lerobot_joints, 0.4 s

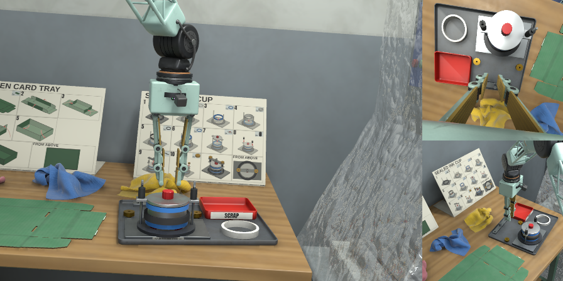R joints 35 52 79 0 48 -43, 791 -527 103, 0 -1 -100, -15 99 -1, 30. Torso joints 143. Camera -554 -596 451, 98 -2 -18, -1 -100 7
{"j1.pos": 34.6, "j2.pos": 51.9, "j3.pos": 79.3, "j4.pos": -0.3, "j5.pos": 48.3, "j6.pos": -43.2, "grip.pos": 17, "t1.pos": 142.8}

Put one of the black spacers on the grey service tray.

{"j1.pos": 39.9, "j2.pos": 47.0, "j3.pos": 85.2, "j4.pos": -0.4, "j5.pos": 47.9, "j6.pos": -48.4, "grip.pos": 17, "t1.pos": 142.8}
